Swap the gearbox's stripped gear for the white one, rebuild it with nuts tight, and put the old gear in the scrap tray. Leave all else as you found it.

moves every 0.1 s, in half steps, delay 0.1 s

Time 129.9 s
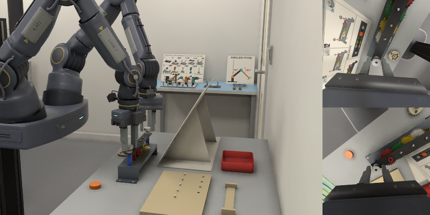C512 R475592539500600500546500589031e435471513 L487592593500600500404500472031e460467624

R497500500500388500500 L499498499500388500500
R499500501500388500500 L499500501500388500500
R499498501500386500500 L499500501500388500500
R497498500499388501500 L499498501500388500500
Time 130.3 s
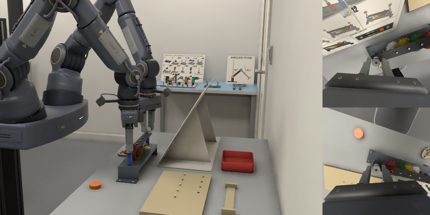C512 R475592539500600500475500597031e435474507 L487592593500600500448500415031e456466618

R497500500499388501500 L497498500500388500500
R499500501500388500500e501528463 L497498500500388500500
R499498501501388501500 L497498500500390500500
R497498500501386501500 L499500501500388500500
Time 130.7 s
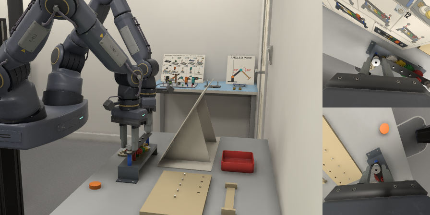C512 R475592539500600500412500547031e435478500 L487592593500600500527500404031e452465610

R500500500500386500500 L499500501500386500500
R499500501500390500500 L499498501500390500500
R499500501500388500500 L499498501500388500500
R497498500501388499500e498526475 L499500501501388499500
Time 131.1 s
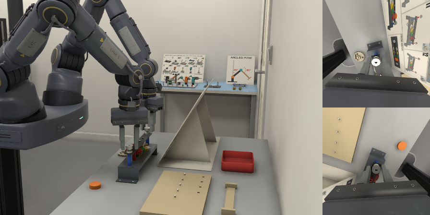C512 R475592539499600500411499455031e435484493 L487592593499600500594500467031e446467598

R499498501501388499500 L497500500501390499500
R499500501500388500500 L497498500500390500500
R499500501500388500500 L499498501500388500500
R499498501500394500485e500526479 L499500501500394500485
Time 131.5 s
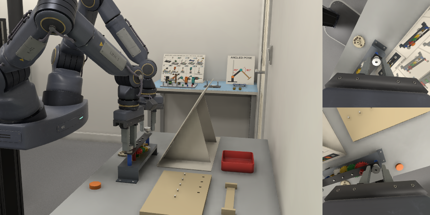C512 R475592539500600500473500404031e435489488 L487592593499600500588500547031e440471588

R497498500500422500500 L499500501499422499500
R499498501500462500500 L499500501500464500500
R499500504500528500500 L499498501500530500500
R499500504500582500500 L499498501500582500500
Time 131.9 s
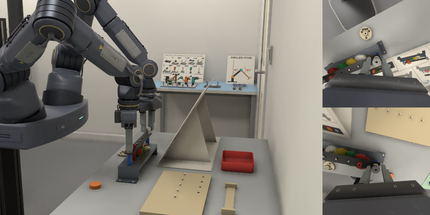C512 R475592538500600500506500400026e435492486 L487592593500600500569500573024e438473584

R500498500499610499500 L499498501500608500500
R500498500499612499500e501482517 L499498501500612500500
R500500500500612500500 L499498501499612499500
R499500499500612500500 L499498501499612501500
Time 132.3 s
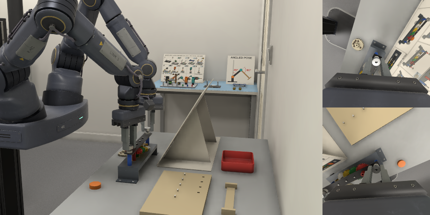C512 R475592539500600501425500433023e435487490 L487592593500600500600500492023e444468595

R499500499497612500500 L499498501499612501500
R499500499497614500500 L499498501500614500500
R499500499500612500500 L500498503500612500500
R499500499500612500500e501482523 L501498501500612500500
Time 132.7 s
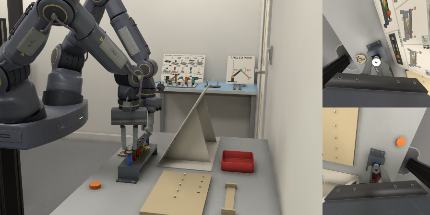C512 R475592539500600501401500510023e435481496 L487592593500600500560500420023e449466604

R497500500499612501500 L501498501500610500500
R497500500499612501500 L501498501500610500500
R497500500499614501500 L501498501500614500500
R497500500499614501500e503482530 L501498499500614500500
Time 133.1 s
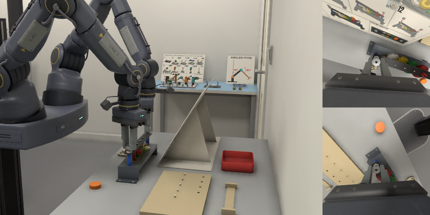C512 R475592539500600501432500574023e435478501 L487592593500600500493500400023e453465611

R497500500499614501500 L501498499500614500500
R497500500500614500500 L501498499499612499500
R497500500500614500500 L501498499497612500500
R497500500500614500500 L501498499500614500500
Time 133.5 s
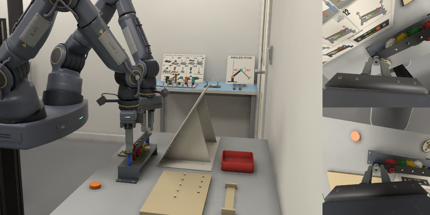C512 R475592539500600501511499599023e435473508 L487592593500600500421500439023e457466620

R497500500500610500500e502486534 L500498497500610500500
R497500500499610501500 L500500497499610501500
R497500500499610501500 L500500497497610500500e519512533
R497500500500612500500 L500500497497612500500
